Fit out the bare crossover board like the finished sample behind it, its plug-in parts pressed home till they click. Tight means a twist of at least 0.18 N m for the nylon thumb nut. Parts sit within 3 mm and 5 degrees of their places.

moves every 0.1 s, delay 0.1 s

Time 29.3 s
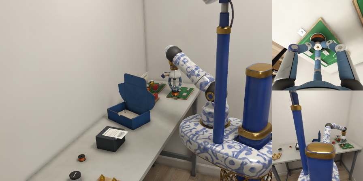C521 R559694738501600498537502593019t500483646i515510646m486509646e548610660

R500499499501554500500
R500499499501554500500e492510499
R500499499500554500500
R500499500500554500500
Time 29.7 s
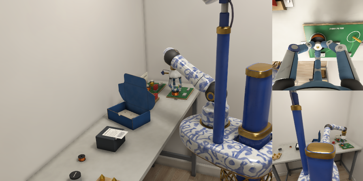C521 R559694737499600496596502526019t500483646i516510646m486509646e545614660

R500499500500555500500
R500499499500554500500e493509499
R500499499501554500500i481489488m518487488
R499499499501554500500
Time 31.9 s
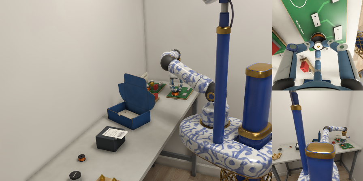C521 R558694738496600498543500410027t500479646i520512646m483510645e541619659

R500499500500447499500t500499501m497501501
R500500500500446499500t500498501i500500501
R501499500500446500500e505493501
R501499500500446500500
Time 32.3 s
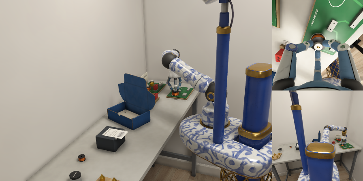C521 R558694738498600497595501469031t500477647i521512646m481511646e543616660

R500500500500446500500
R500500500500446500500e505492500
R501500500500446500500
R501499500500446500500
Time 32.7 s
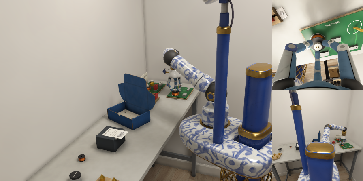C521 R559694738500600498582501557031t500476647i521512647m480512646e546612660

R501499500500446500500e506491500
R500500500500446500500
R500500499500446500500
R501499500500446500500e509490501
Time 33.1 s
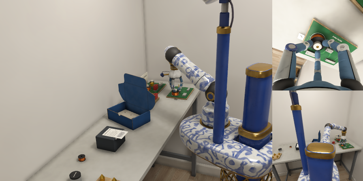C521 R559694738500600499523500597031t500476647i521512647m480512646e549608659

R501500500499446500500
R500500500499446500500
R501500500499446501500e511492502
R501500500499446501500
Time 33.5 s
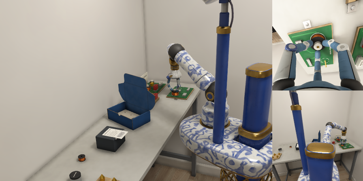C521 R559693738499600500436499577031t500476647i521512647m480512646e554604660

R499500500500446500500
R500499500500446500500
R500500499500446500500e510495503
R500500500500448500500
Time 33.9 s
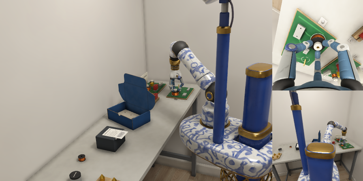C521 R559693738498600500401499515031t500476647i521512647m480512646e559601661

R500500500500459500500
R500500500500473500500
R500500500500486500500
hold
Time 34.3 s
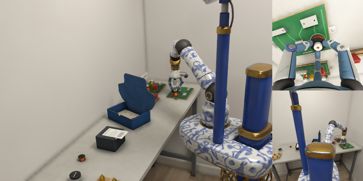C521 R559693738498600500408498461031t500476647i521512647m480512646e562600662

hold
hold
R500499500t500505500i496498500m504498500
hold
R499499500500501500500t500505500i496497500m504498500
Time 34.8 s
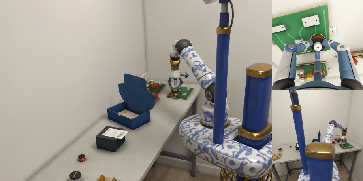C521 R559693738498600500408498460028t500478647i519511647m481511646e562600662

R499499500500502500500t500505500i495497500m504498500
R500499500500506500500t500505500m499500500
R500499500500510500500t500504498i495498498m504497498
R500500499500520500500t500509495i488494493m512493494
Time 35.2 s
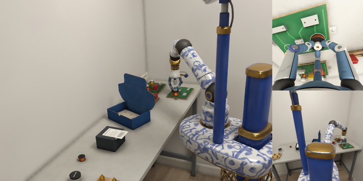C521 R559693738498600500406498466022t500482648i517509648m483510647e562600662

R500500499500531500500t500510494i485492491m515491492
R500499500500542500500i486493492m513492493e488506497
R500499500500551500500t500510495m514491492
R500498500500554500500t500512494i484492491m515490491
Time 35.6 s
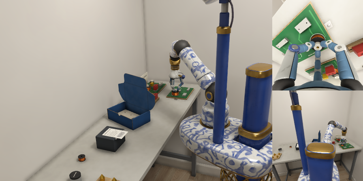C521 R559693738498600500402498519020t500483646i516508646m485510646e557602661

R500498500501555500500t500513493i482492490m517489490
R500498500501556500500t500514493i481492489m517488490e486508496
R500498500500555500500
R500498500500555500500
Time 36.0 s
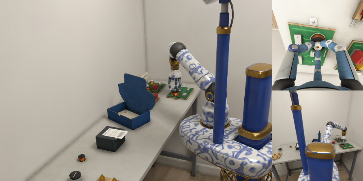C521 R559693738499600500449499586019t500483646i516508646m485510646e552605660

R500498500500555500500
R500498500501555500500
R501497500501555500500e489509498
R501497500500556500500
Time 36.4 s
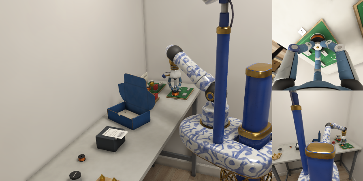C521 R559693737499600500530500595019t500483646i516508646m485509646e547609659

R501497500500556500500
R501497500501555500500e491510498
R500497500501555500500
R500497500500555500500
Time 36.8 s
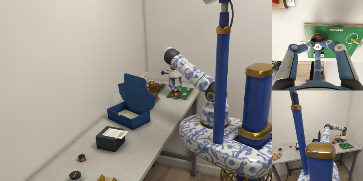C521 R559694738499600499591501541019t500483646i516508646m485509646e544614659

R501497500500555500500
R501497499501555500500e493508498
R500497499501555500500
R500497499500556500500i481493489m517488489
